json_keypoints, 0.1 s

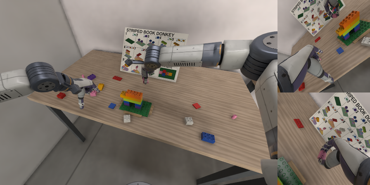R 638 -57 835, 0 0 -100, 100 4 0, 26, tips 15 25 124, 23 66 125, 6 66 125, -9 40 60, -21 40 55. L 498 220 841, 0 0 -100, -89 46 0, 71, tips 15 12 123, 15 -104 124, 6 -44 74, -10 -40 66, -22 -39 59. Base. Head -2 46. Camera 131 -3 1246, 70 -2 -71, -3 -100 0
{"right": {"points": [637.6, -57.0, 955.0, 615.2, -58.4, 834.9, 660.8, -56.6, 835.0], "thumb": [15.0, 25.4, 124.3], "index": [23.2, 66.1, 125.2], "middle": [6.4, 66.0, 125.2], "ring": [-9.4, 40.3, 60.4], "little": [-20.6, 39.9, 54.8]}, "left": {"points": [498.3, 220.3, 960.7, 457.9, 241.0, 840.6, 539.1, 199.3, 840.8], "thumb": [15.5, 12.4, 123.0], "index": [15.4, -104.3, 124.2], "middle": [6.0, -43.6, 74.3], "ring": [-10.0, -39.7, 66.4], "little": [-21.6, -39.3, 59.4]}, "base": [0.0, 0.0, 0.000], "head": [-0.034, 0.796]}

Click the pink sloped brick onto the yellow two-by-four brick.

{"right": {"points": [625.9, -43.5, 973.0, 610.9, -49.4, 853.1, 639.7, -38.7, 852.9], "thumb": [18.0, 56.4, 113.1], "index": [21.4, 50.7, 120.4], "middle": [5.6, 49.6, 118.3], "ring": [-10.4, 40.3, 58.2], "little": [-20.6, 39.9, 52.8]}, "left": {"points": [498.3, 220.4, 960.9, 457.8, 241.3, 840.8, 539.2, 199.5, 841.0], "thumb": [15.4, 12.6, 123.2], "index": [15.3, -105.9, 123.6], "middle": [6.0, -43.5, 74.2], "little": [-21.2, -39.1, 58.9]}, "base": [0.0, -0.2, 0.000]}
